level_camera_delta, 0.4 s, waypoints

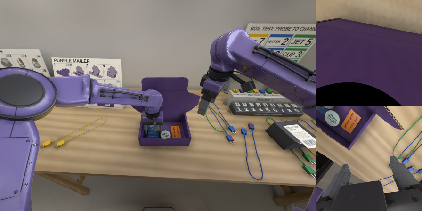R 192 308 333, 0 100 0, 64 0 77, 83. L -26 507 355, 0 100 0, 100 0 0, 63. Base. Head 0 43. Camera 524, 0 68 73, 100 0 0

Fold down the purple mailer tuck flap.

R499478559500461500508 L494419500 B500500500
